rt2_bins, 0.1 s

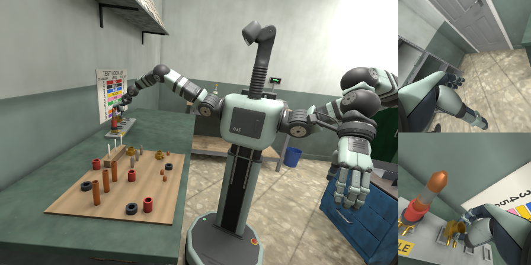R 126 -810 103, 1 1 -100, 22 -98 0, 19, tips 13 23 104, 20 55 105, 5 54 104, -8 36 47. L 505 265 242, 0 0 -100, -100 0 0, 81, tips 13 10 103, 18 -89 104, 3 -89 105, -11 -90 102. Base. Camera 941 107 455, -87 -36 -34, -42 90 11

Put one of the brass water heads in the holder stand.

0 127 127 120 128 128 126 241 128 128 128 128 128 128 128 128 128 128 128 128 128 128 128 128 128 128 0 128 128 128 128 128 128 128 128 128 128 128 128 128 128 128
